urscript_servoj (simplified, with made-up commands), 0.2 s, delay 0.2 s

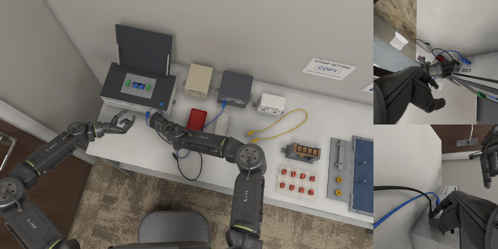R joints 80 21 -110 86 18 -26 19, 612 25 45, 70 -7 -71, 12 99 3, 0, tips 12 32 104, 14 48 106, 6 38 52, -8 36 47, -18 35 43. L joints 88 54 -114 90 12 36 -46, 586 131 167, 78 -63 2, 56 72 41, 14, tips 13 -21 104, 13 -58 106, 5 -36 62, -8 -34 55, -18 -33 50. Torso joints 762. Base. Camera 218 -74 1159, 31 -2 -95, -4 -100 1
right: servoj([1.3897, 0.3705, -1.9186, 1.4966, 0.3167, -0.4497, 0.3348])
right: rq_move(255)
right: set_thumb([0.012, 0.032, 0.104])
right: set_index([0.014, 0.048, 0.106])
right: set_middle([0.006, 0.038, 0.052])
right: set_ring([-0.008, 0.036, 0.047])
right: set_little([-0.018, 0.035, 0.043])
left: servoj([1.5394, 0.9356, -1.9946, 1.5790, 0.2039, 0.6211, -0.8029])
left: rq_move(210)
left: set_thumb([0.013, -0.021, 0.104])
left: set_index([0.013, -0.058, 0.106])
left: set_middle([0.005, -0.036, 0.062])
left: set_ring([-0.008, -0.034, 0.055])
left: set_little([-0.018, -0.033, 0.050])
set_torso([0.762])
set_base([0.000, 0.000, 0.0000])

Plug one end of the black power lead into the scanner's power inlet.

right: servoj([1.3831, 0.3772, -1.9103, 1.5171, 0.3038, -0.4697, 0.3379])
right: set_thumb([0.012, 0.055, 0.093])
right: set_index([0.018, 0.022, 0.091])
right: set_little([-0.018, 0.035, 0.042])
left: servoj([1.5402, 0.9379, -1.9945, 1.5830, 0.2033, 0.6192, -0.8033])
left: set_thumb([0.013, -0.020, 0.104])
left: set_ring([-0.008, -0.034, 0.054])
left: set_little([-0.018, -0.033, 0.049])
set_base([0.000, 0.000, -0.0002])
